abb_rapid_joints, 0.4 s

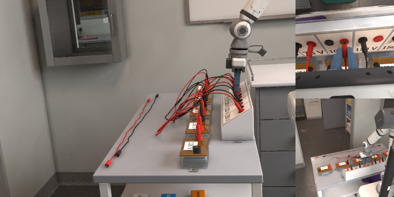R joints -10 2 143 -2 30 10, 372 53 137, 10 0 -100, -4 100 0, 12. Torso joints 518. Camera 351 1624 516, 22 -94 -25, -97 -21 -9
MoveAbsJ [-10.4,1.5,142.8,-2.1,30.3,9.8], vmax, fine, tool0;
g_MoveTo 11.6;
Set_torso [518.3];

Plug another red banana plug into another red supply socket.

MoveAbsJ [-10.6,2.3,144.6,-2.4,27.8,10.3], vmax, fine, tool0;
g_MoveTo 0.0;
